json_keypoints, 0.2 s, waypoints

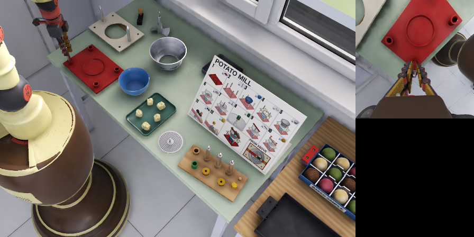R 462 123 103, -1 0 -100, -94 -33 1, 13. Base. Camera -400 -725 1254, 50 17 -85, 33 -94 0
{"arm": {"points": [463.3, 123.4, 223.2, 478.0, 128.6, 103.1, 446.5, 117.6, 103.4]}, "base": [0.0, 0.0, 0.000]}

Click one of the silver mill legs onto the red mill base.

{"arm": {"points": [463.0, 123.9, 213.6, 475.4, 128.3, 93.5, 449.1, 119.1, 93.7]}, "base": [0.2, 0.2, 0.000]}
